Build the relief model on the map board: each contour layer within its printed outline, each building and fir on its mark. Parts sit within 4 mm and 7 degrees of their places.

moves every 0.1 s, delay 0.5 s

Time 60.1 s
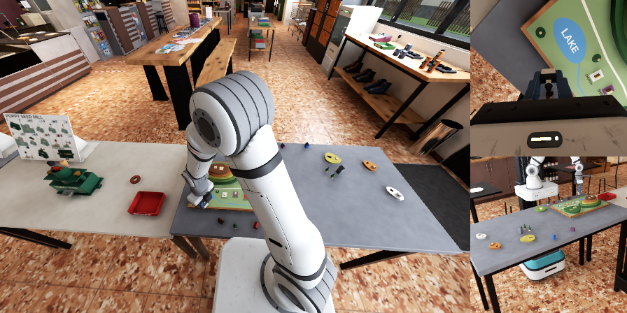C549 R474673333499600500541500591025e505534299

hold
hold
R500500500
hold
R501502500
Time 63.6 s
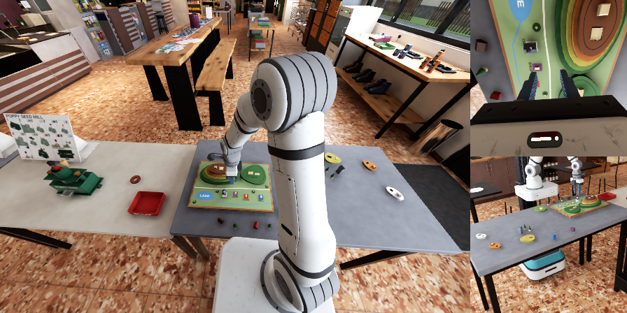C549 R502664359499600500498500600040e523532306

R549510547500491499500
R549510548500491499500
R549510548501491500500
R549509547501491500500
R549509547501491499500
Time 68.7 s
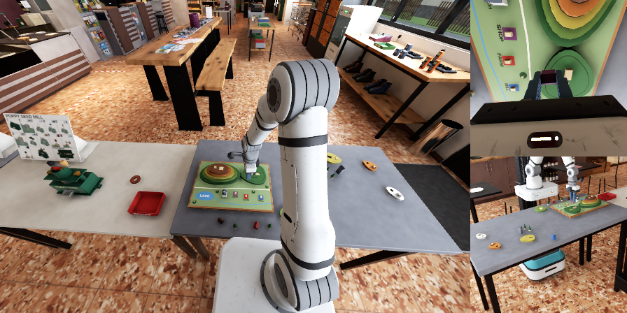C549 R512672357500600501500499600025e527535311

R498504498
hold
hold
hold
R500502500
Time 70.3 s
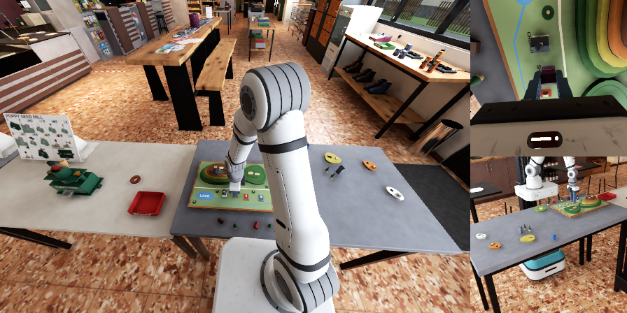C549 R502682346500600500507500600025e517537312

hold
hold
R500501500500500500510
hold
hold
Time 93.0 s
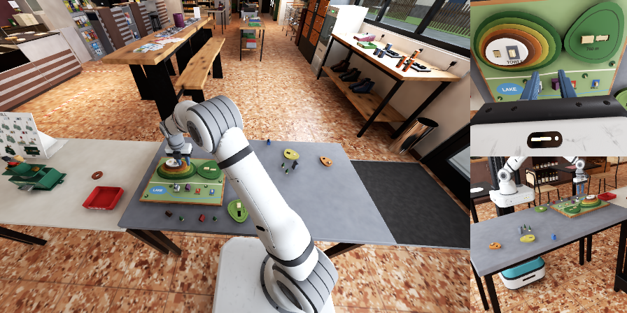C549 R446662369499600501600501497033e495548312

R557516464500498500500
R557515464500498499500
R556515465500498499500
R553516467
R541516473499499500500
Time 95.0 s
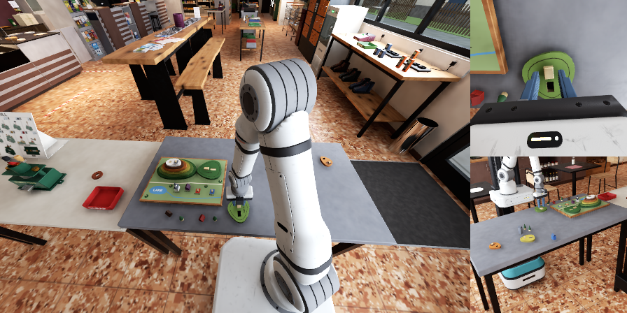C549 R506684331500600500600500503033e516536310

hold
R500498500
R499490501500501500492
R497481504500504500500
R489475516500515500500
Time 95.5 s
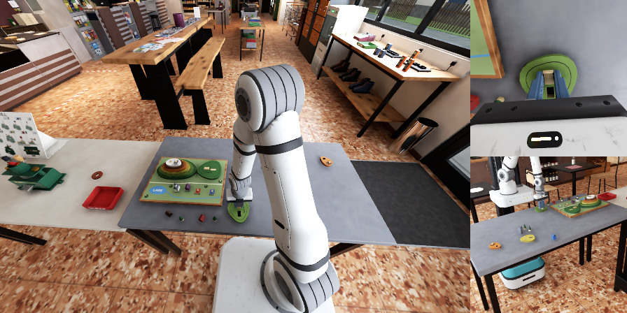C549 R506687331500600500600500504017e515538312

R481475528500526500500
R475481538500534500500
R472487541500537501500
R471492542500538501500
R471493543500538501500
R472492543500539500500
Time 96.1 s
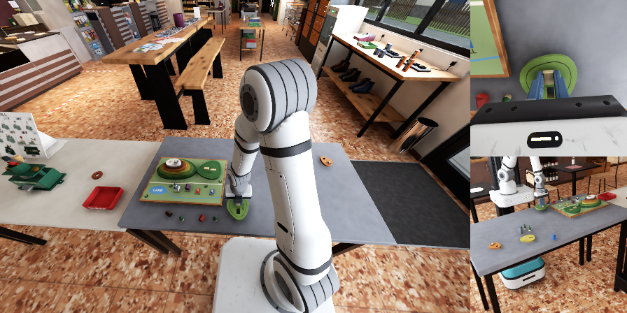C549 R503679335500600500599500490017e517533306

R472490542500539500500
R471490542501539500500
R471493542501538501500
R473499540501536501500
R476504536500533501500
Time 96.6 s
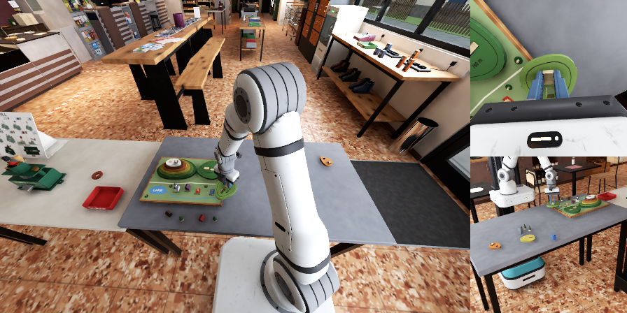C549 R489673357500600500572500431017e513538311

R482509527500525500500
R489512517501515500500
R495509507501507500500
hold
R500500500
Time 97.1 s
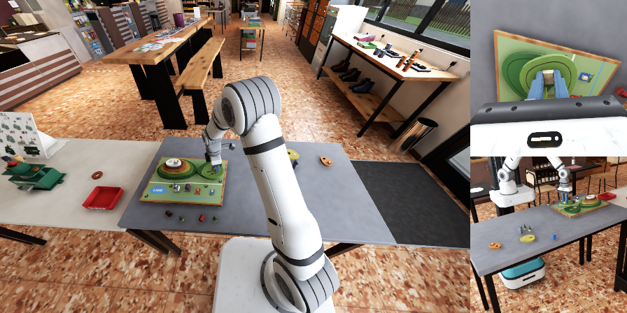C549 R475671378500600500513500401017e506548321

hold
hold
R501502499
R501504499
R501505499
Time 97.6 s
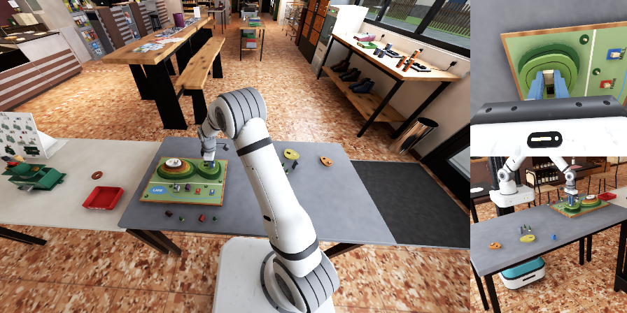C549 R470674384500600500493500400017e504553324

R501505499
R501506499
R500506500
R499506500
R500505500
R500504500
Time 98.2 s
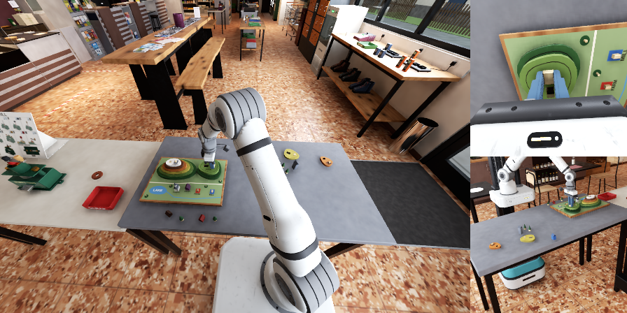C549 R471676384500600500493500400017e503554325

hold
R500501500
hold
hold
R500501500500500500510
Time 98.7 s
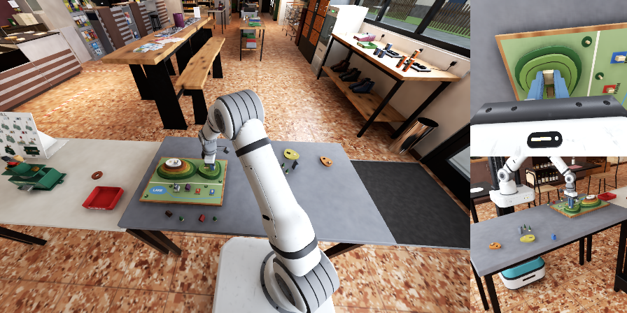C549 R471679384500600500493500400017e503555326

hold
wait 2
R500497499
R501487499
R508478502501498500500
R529477508501493500500
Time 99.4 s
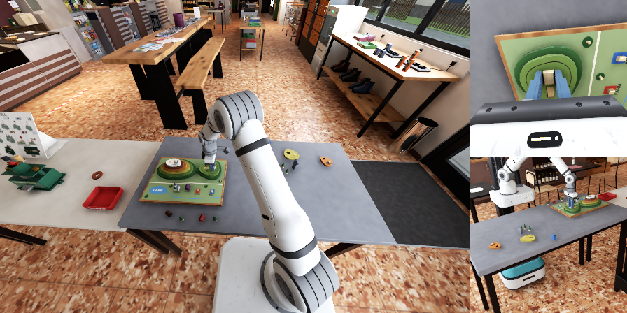C549 R471680384501600500493500400027e503556326

R549483512500488500500
R562490516499485500500
R565495517500483500500
R566500516500483500500
R566503516500483499500
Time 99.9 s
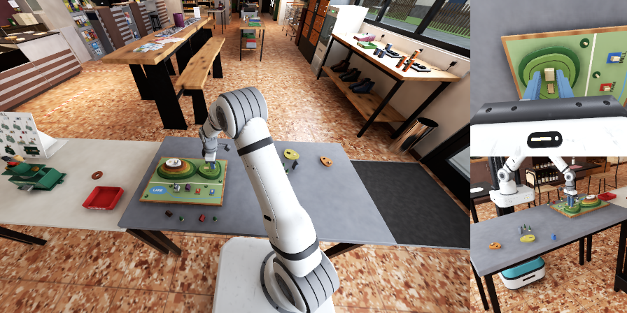C549 R478672386501600501500501400027e507551324

R567504517500483499500
R566505517500483500500
R566505517500483500500
R566505516500483499500
R566504517500483499500
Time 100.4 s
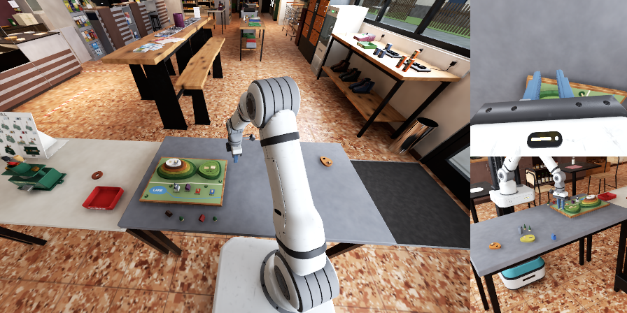C549 R512671394500600500529500404027e524548327

R567504517500483499500
R567504517500483499500
R566504516500483499500
R566504516500484499500
R565506516500484500500
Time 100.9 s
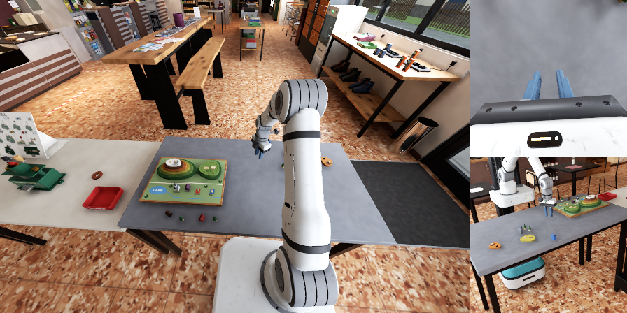C549 R542673402500600500554500416027e542552333

R563508516501484500500
R556510514501486499500
R541512510500489499500
R525512506500493499500
R511508503
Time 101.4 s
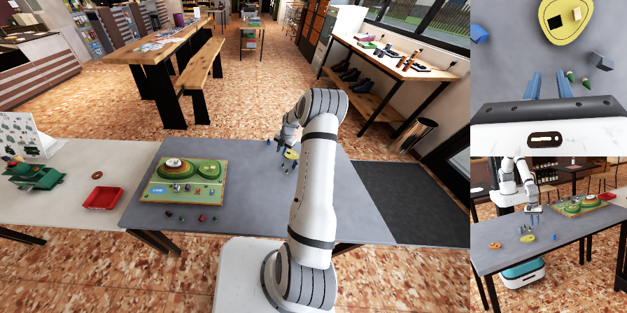C549 R580676411499600500578500438027e560561338

hold
hold
hold
R500505501
R500510501500499500500
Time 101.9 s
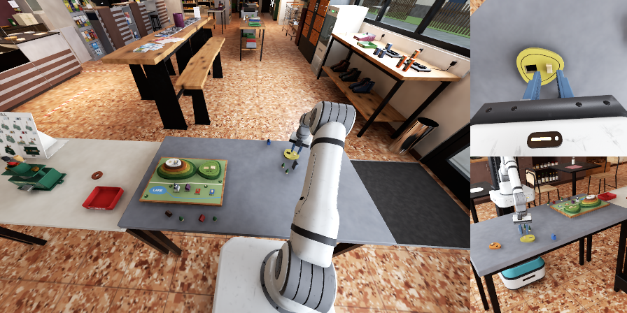C549 R595681414500600500586500449027e570571342

R500514501
R500513501500500500473
R500508500
hold
hold
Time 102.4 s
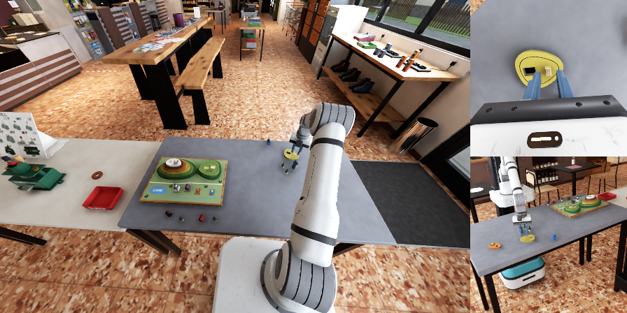C549 R595684415500600500586500450027e570572342

hold
hold
R500498500
R499489500500498500500
R494478499500495500500
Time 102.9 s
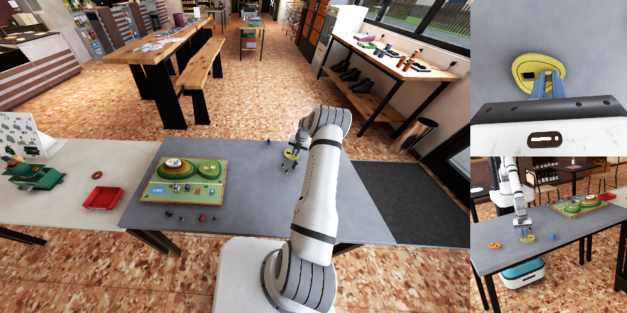C549 R595687415500600500586500449010e570574343

R479470495500484500500
R463470491500472500500
R451477488500464500500
R447485487500460500500
R447493487499459500500
R446497488499459500500
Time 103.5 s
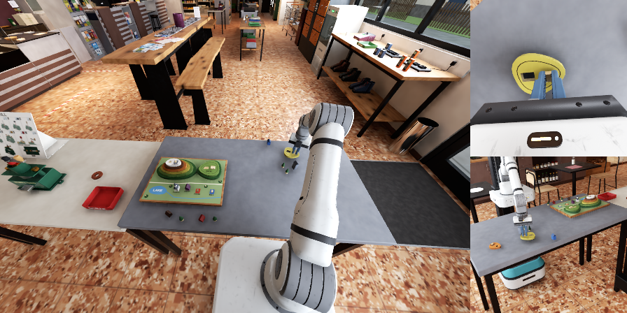C549 R592680414500600500591500458010e568569341

R446499487499459500500
R446499487500459500500
R447499487500459501500
R447499488500458501500
R446499487500458500500
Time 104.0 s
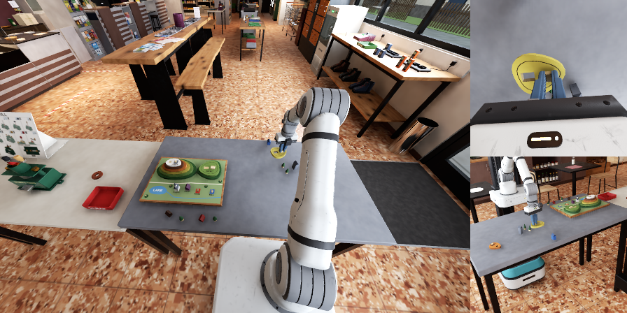C549 R563673408501600500594500533010e553556336

R446497487500459500500
R446494487500459500500
R447493487499459500500
R446492487500459500500
R446492487500459500500
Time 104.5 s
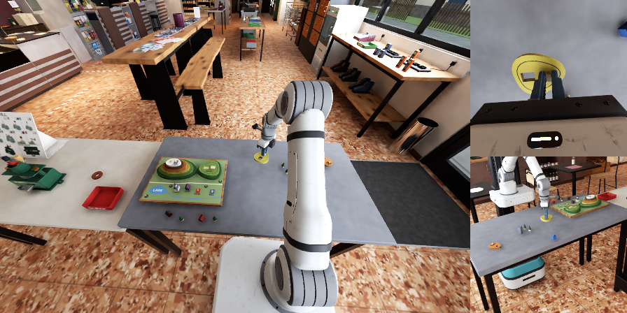C549 R538672402500600500553500585010e539551333

R446492487500459500500
R446493488499459500500
R446494488499459500500
R447495487500458501500
R447496487500458501500
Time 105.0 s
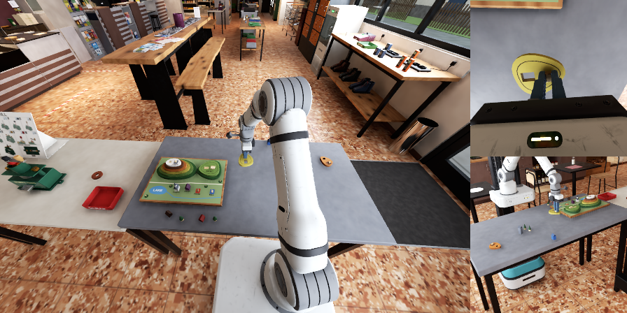C549 R510669395501600500482500598010e525548328

R447498487500459500500
R448503488500461500500
R452508489500464500500
R465512492500473501500
R478514494500483501500
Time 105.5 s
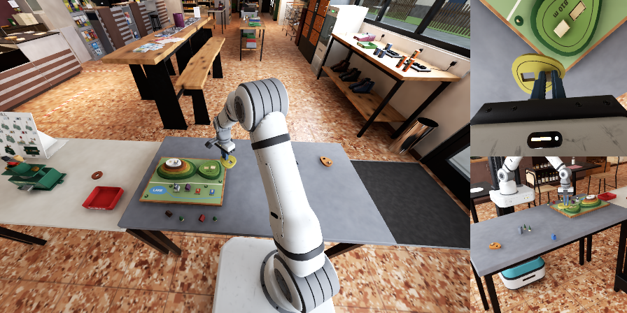C549 R480666389500600500416500554010e512548324

R491509498500492501500
R497504499
hold
hold
hold
